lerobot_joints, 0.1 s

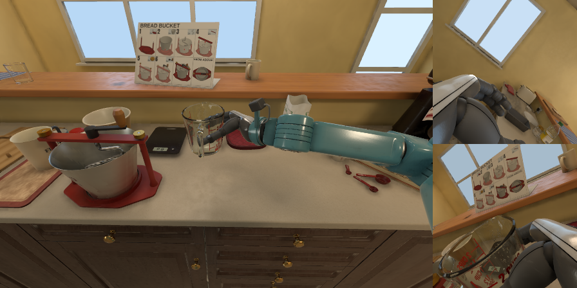R joints 71 74 -60 132 32 -43 135, 536 -202 216, 47 80 -37, 86 -51 -1, 94, tips 14 -8 124, 20 103 125, 3 99 126. L joints 70 77 -31 133 22 -97 149, 509 443 380, 99 -1 -15, 0 -100 1, 50, tips 15 -14 124, 24 -79 125, 6 -79 125. Torso joints 281. Base. Head -27 35. Camera 158 -40 454, 73 -37 -57, -45 -89 0
{"right_j1.pos": 70.9, "right_j2.pos": 73.9, "right_j3.pos": -60.2, "right_j4.pos": 132.5, "right_j5.pos": 31.9, "right_j6.pos": -43.4, "right_j7.pos": 135.1, "right_grip.pos": 97, "right_thumb_x.pos": 14.0, "right_thumb_y.pos": -7.9, "right_thumb_z.pos": 124.0, "right_index_x.pos": 20.3, "right_index_y.pos": 102.8, "right_index_z.pos": 124.8, "right_middle_x.pos": 3.3, "right_middle_y.pos": 98.6, "right_middle_z.pos": 126.4, "left_j1.pos": 69.6, "left_j2.pos": 76.7, "left_j3.pos": -30.5, "left_j4.pos": 133.1, "left_j5.pos": 21.9, "left_j6.pos": -97.0, "left_j7.pos": 148.9, "left_grip.pos": 52, "left_thumb_x.pos": 15.3, "left_thumb_y.pos": -14.5, "left_thumb_z.pos": 124.3, "left_index_x.pos": 23.6, "left_index_y.pos": -79.1, "left_index_z.pos": 125.1, "left_middle_x.pos": 6.4, "left_middle_y.pos": -79.2, "left_middle_z.pos": 125.1, "t1.pos": 281.0, "forward.pos": 0.0, "left.pos": 0.0, "turn_left.pos": 0.0, "pan.pos": -26.8, "tilt.pos": 34.5}

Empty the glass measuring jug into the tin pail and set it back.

{"right_j1.pos": 67.2, "right_j2.pos": 85.4, "right_j3.pos": -59.6, "right_j4.pos": 132.6, "right_j5.pos": 33.7, "right_j6.pos": -32.1, "right_j7.pos": 134.5, "right_grip.pos": 82, "right_thumb_x.pos": 18.2, "right_thumb_y.pos": 34.2, "right_thumb_z.pos": 126.0, "right_index_x.pos": 20.1, "right_index_y.pos": 78.3, "right_index_z.pos": 128.5, "right_middle_x.pos": 4.5, "right_middle_y.pos": 80.8, "right_middle_z.pos": 125.6, "left_j1.pos": 69.6, "left_j2.pos": 76.7, "left_j3.pos": -30.5, "left_j4.pos": 133.2, "left_j5.pos": 22.0, "left_j6.pos": -97.1, "left_j7.pos": 148.9, "left_grip.pos": 52, "left_thumb_x.pos": 15.4, "left_thumb_y.pos": -14.7, "left_thumb_z.pos": 124.3, "left_index_x.pos": 23.6, "left_index_y.pos": -79.3, "left_index_z.pos": 125.1, "left_middle_x.pos": 6.3, "left_middle_y.pos": -79.2, "left_middle_z.pos": 125.1, "t1.pos": 281.1, "forward.pos": 0.1, "left.pos": 0.2, "turn_left.pos": 0.0, "pan.pos": -26.7, "tilt.pos": 34.6}
